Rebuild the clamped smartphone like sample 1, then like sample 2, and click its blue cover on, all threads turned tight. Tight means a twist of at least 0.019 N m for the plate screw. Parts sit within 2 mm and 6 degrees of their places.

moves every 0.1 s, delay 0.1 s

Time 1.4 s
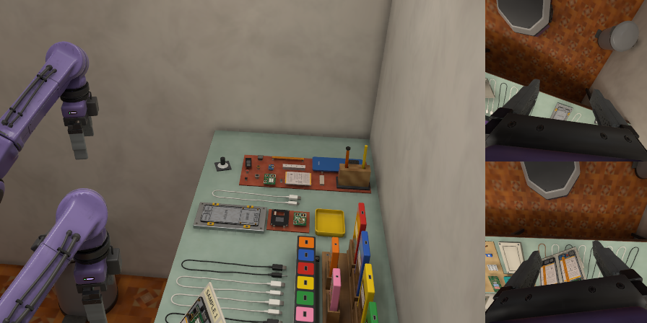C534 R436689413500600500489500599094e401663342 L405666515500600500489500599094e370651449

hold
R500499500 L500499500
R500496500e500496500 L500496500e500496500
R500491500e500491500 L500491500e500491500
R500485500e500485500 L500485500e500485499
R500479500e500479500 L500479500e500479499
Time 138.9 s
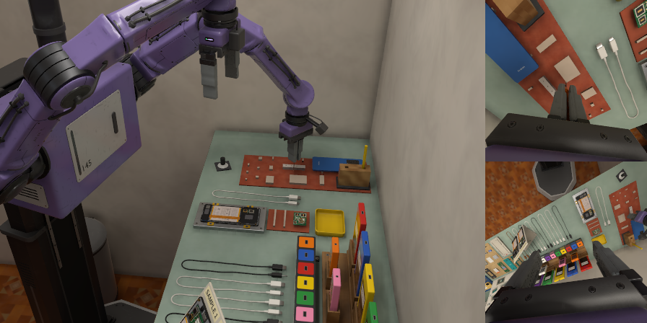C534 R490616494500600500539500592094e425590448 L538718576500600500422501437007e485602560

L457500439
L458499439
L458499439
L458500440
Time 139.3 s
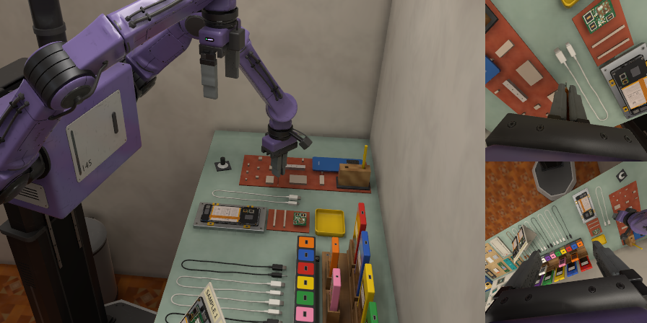C534 R490616494500600500539500592094e425590448 L525718557500600501422501438007e476597548

L461500444
L466501451e476493479
L475504464e486496489
L484506476e496499497
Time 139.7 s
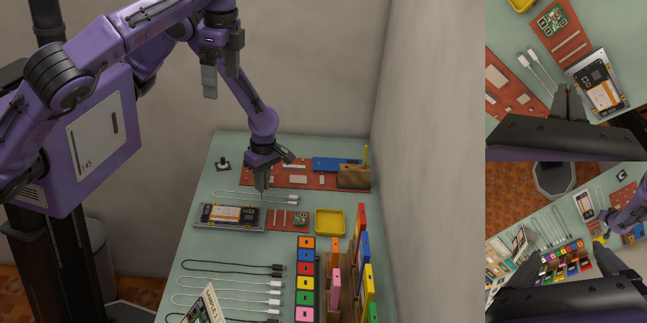C534 R490616493500600500539500592094e425590448 L513718539500600501422501437007e467594538

L491506488e501500501
L496504495499500500500e502500501
hold
hold
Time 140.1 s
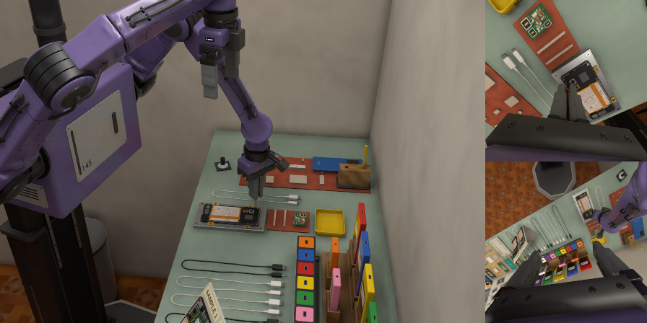C534 R490616494500600500539500592094e425589448 L510720535500600500422500438007e466594537

hold
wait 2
L502500502
L503501503
L504501503
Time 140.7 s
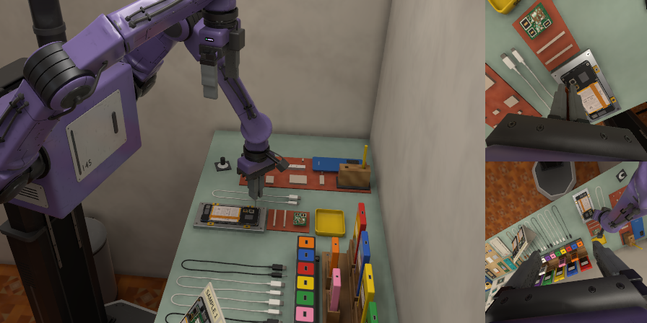C534 R490616494500600500539500592094e425589448 L510720535500600500422500437007e466594537

L504501502
L503500501
L503500500
hold
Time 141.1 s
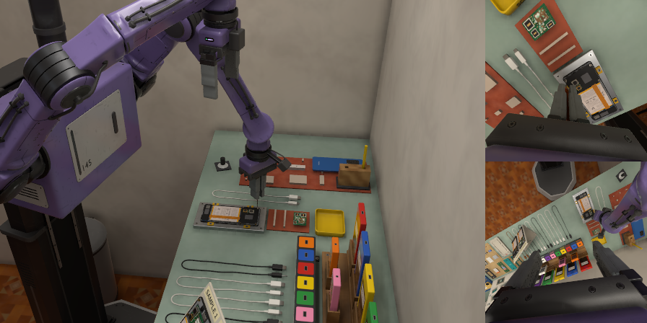C534 R490616494500600500539500592094e425589448 L511721536500600500422500437007e467594538

hold
hold
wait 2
L498499500
L497499500
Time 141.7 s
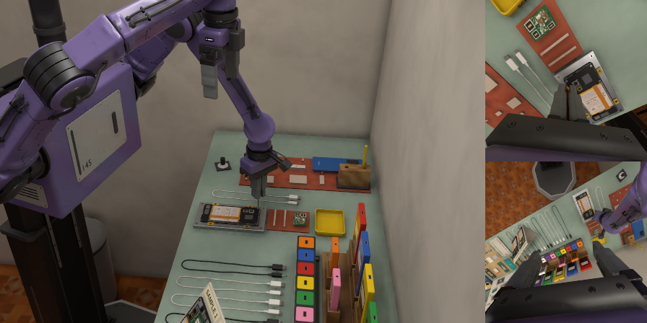C534 R490616494500600500539500592094e425589448 L511721536500600500422500437007e467594537

hold
L499500500
hold
L501500500
hold
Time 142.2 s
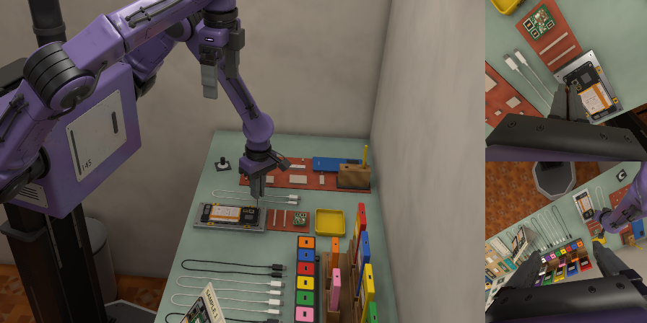C534 R490616494500600500539500592094e425589448 L511720536500600500422500438007e467594537

hold
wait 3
L499500500
L498500500
hold
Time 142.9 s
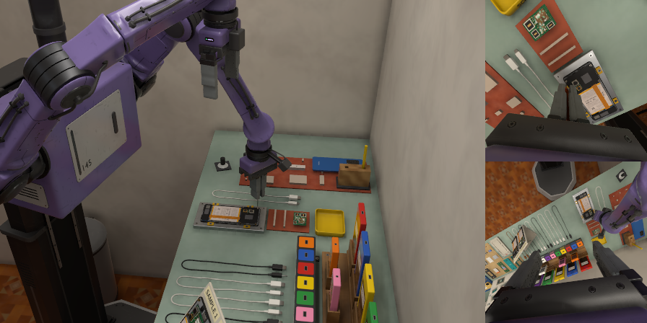C534 R490616494500600500539500592094e425589448 L511720536500600500422500437007e467594537

L500500499
hold
L502500499
hold
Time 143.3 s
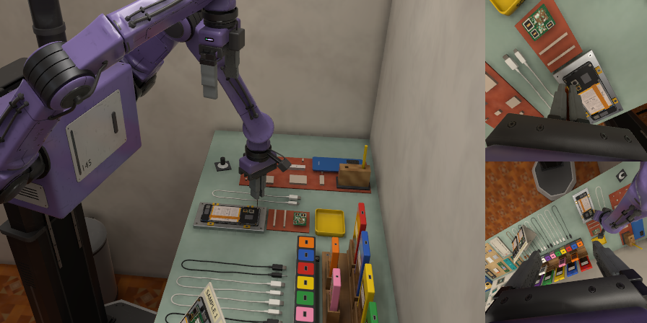C534 R490616494500600500539500592094e425589448 L511721536500600500422500438007e467594537

hold
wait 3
L499500500
L498500501
hold
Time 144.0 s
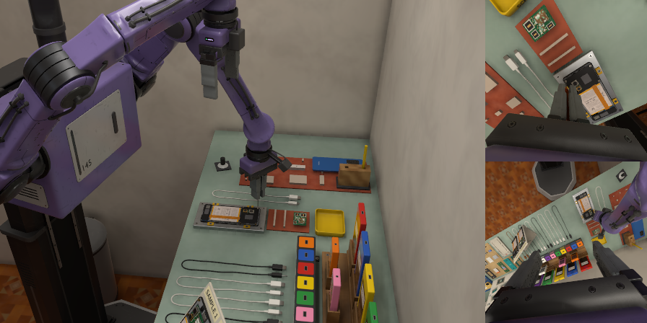C534 R490616494500600500539500592094e425589448 L511721536500600500422500438007e467594537

hold
L501500500
hold
hold
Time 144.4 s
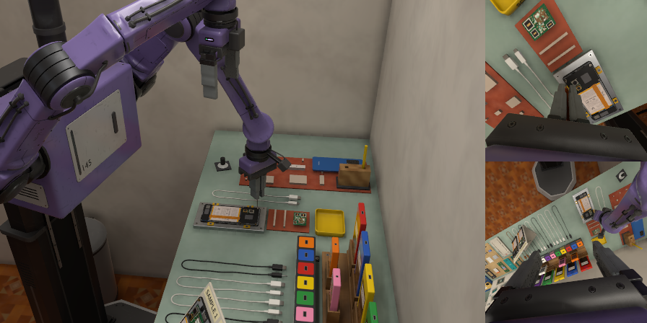C534 R490616494500600500539500592094e425589448 L511721536500600500422500438007e467594537

hold
hold
L500499500
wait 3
L500500500
hold
L500501500
hold
hold
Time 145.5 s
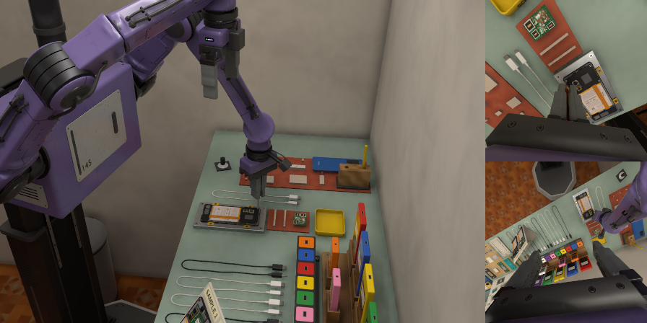C534 R490616494500600500539500592094e425589448 L511721536500600500422500438007e467594537

hold
L500501500
L500503500
hold
hold
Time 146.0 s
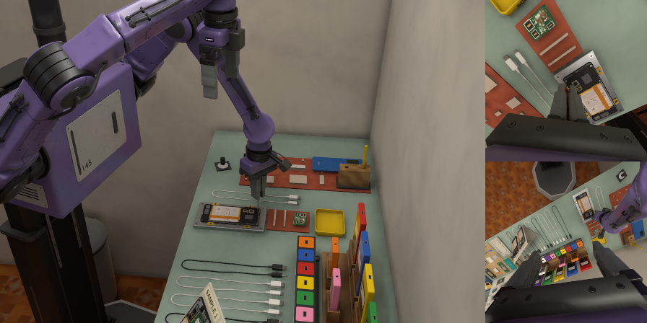C534 R490616494500600500539500592094e425589448 L511721536500600500422500438007e467594537

L500501500
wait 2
L500501500
L500502500500504500500
L500502500500522500500
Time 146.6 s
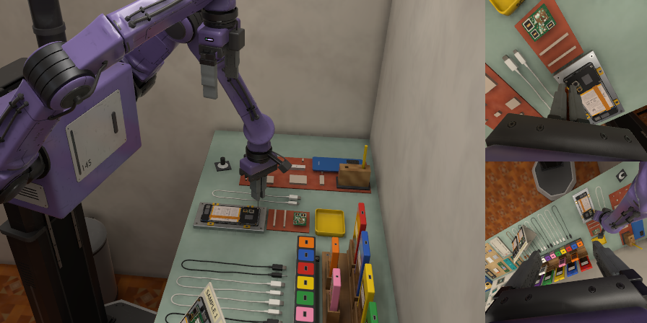C534 R490616494500600500539500592094e425589448 L511722536500600500422500438007e468595537

L500502500500543500500
L500502500500560500500
L500502500500568500500
L500502500500571500500
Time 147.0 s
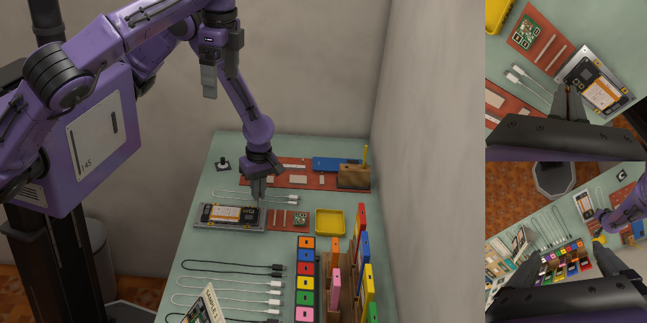C534 R490616494500600500539500592094e425589448 L511722536501600500405501467007e469594540

L500502500500572500500
L501502500500572501500
L501502500500572501500
L501502500500572501500e513502531
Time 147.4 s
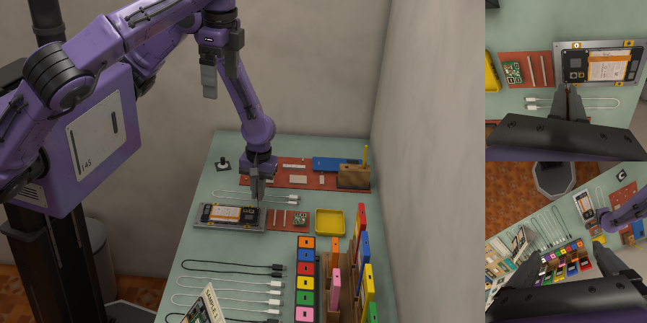C534 R490616494500600500539500592094e425589448 L511722536501600500409501542007e472593548

L500502500500572500500
L500502500499572500500
L500502500499572500500
L500502500500572500500
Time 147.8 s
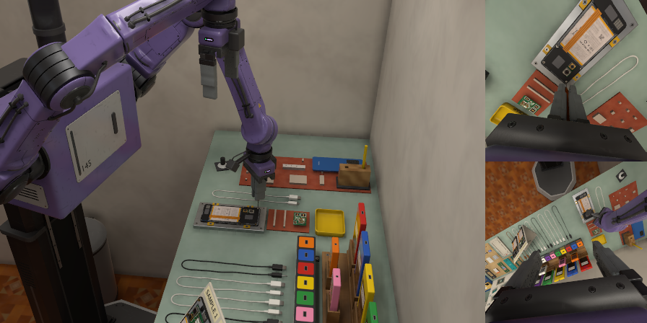C534 R490616494500600500539500592094e425590448 L511722536500600500465500594007e476594557

L500502500500572500500
L500501500500572500500
L500501500500572500500e513512536
L500501500500571500500
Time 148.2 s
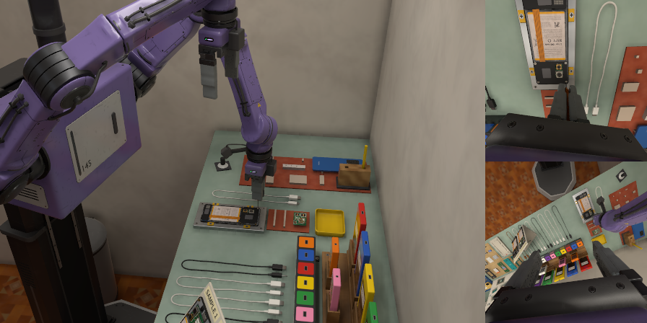C534 R490616494500600500539500592094e425590448 L511722536500600500540500591007e479595566

L500502500500571500500
L500502500500572500500
L500501500500572500500
L500501500500572500500e510522537
